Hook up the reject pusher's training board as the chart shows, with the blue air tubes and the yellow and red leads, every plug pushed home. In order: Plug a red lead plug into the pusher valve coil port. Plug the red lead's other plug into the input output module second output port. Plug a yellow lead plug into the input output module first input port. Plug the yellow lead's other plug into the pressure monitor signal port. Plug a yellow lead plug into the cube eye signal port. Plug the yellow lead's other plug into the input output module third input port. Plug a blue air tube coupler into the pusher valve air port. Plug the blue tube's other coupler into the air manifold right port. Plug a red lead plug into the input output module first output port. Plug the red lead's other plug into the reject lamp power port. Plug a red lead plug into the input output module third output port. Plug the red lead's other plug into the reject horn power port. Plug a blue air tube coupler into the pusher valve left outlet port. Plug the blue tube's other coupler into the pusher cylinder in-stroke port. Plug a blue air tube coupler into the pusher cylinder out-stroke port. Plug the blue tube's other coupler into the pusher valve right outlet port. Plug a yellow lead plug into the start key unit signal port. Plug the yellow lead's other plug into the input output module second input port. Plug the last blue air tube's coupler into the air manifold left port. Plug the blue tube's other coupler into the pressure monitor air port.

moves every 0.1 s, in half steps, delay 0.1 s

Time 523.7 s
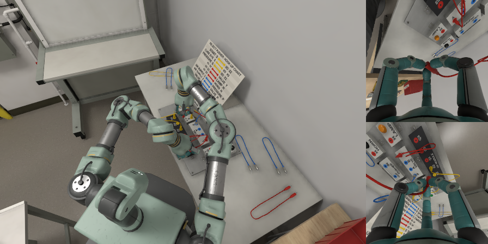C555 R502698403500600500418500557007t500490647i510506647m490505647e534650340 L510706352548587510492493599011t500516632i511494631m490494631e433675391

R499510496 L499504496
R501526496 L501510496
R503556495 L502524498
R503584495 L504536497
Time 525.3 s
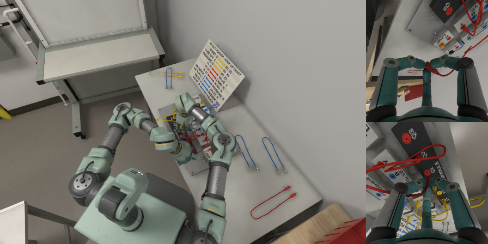C555 R503737403500600500418500557007t500490647i510506647m490505647e539675342 L511722352548587510492493599011t500516632i511494631m490494631e432687391

hold
hold
hold
R502496498
hold
hold
R500498498
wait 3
R499500496497500496500
R499504494496500490500
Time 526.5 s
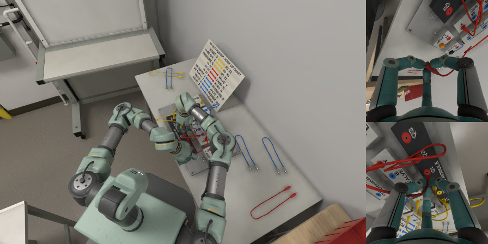C555 R503737403500600500418500557007t500490647i510506647m490505647e539675342 L511722352548587510492493599011t500516632i511494631m490494631e432687391

R499508494494500489500
R499510494494500489500
R499512494
R501512496
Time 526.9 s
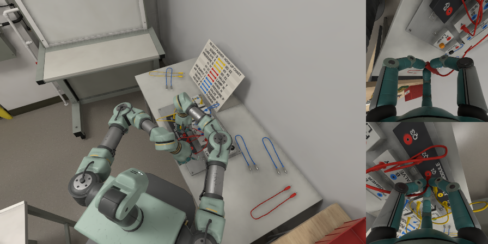C555 R503739403505600497418506556007t500490647i510506647m490505647e535675343 L511722352548587510492493599011t500516632i511494631m490494631e432687391

R502512498
R502510500
R500508500
R500506500
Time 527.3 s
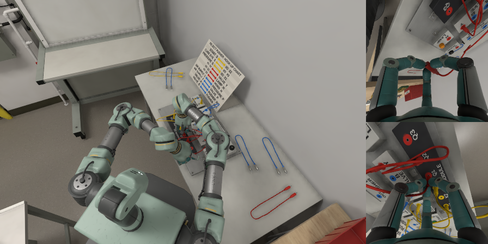C555 R503741403507600496418508556007t500490647i510506647m490505647e534676344 L511722352548587510492493599011t500516632i511494631m490494631e432687391

R500506498
R501506496
hold
hold
